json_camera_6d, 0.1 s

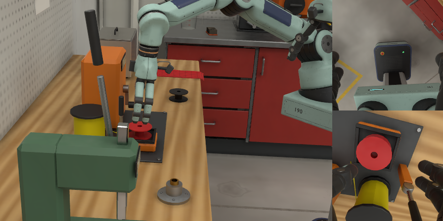R -84 -3 1536, -16 93 34, 13 36 -92, 99, tips 0 -62 177, 15 60 178, -15 60 178. L 426 -136 1358, -4 93 36, -68 -29 67, 152, tips 0 92 177, 15 -91 178, -15 -91 178. Camera 699, 4 -93 -36
{"right": {"position": [-0.084, -0.003, 1.536], "rotation": [0.978, 0.107, 0.177, 0.128, 0.358, -0.925], "gripper": 0.099, "thumb": [0.000, -0.062, 0.177], "index": [0.015, 0.060, 0.178], "middle": [-0.015, 0.060, 0.178]}, "left": {"position": [0.426, -0.136, 1.358], "rotation": [-0.734, 0.217, -0.643, -0.678, -0.291, 0.675], "gripper": 0.152, "thumb": [0.000, 0.092, 0.177], "index": [0.015, -0.091, 0.178], "middle": [-0.015, -0.091, 0.178]}}

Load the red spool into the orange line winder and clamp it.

{"right": {"position": [-0.085, 0.003, 1.491], "rotation": [0.937, 0.260, 0.232, 0.129, 0.360, -0.924], "gripper": 0.100, "thumb": [0.000, -0.062, 0.176], "index": [0.015, 0.060, 0.178], "middle": [-0.015, 0.061, 0.178]}, "left": {"position": [0.426, -0.135, 1.358], "rotation": [-0.734, 0.217, -0.643, -0.678, -0.292, 0.675], "gripper": 0.152, "thumb": [0.000, 0.092, 0.177], "index": [0.015, -0.091, 0.178], "middle": [-0.015, -0.091, 0.178]}}
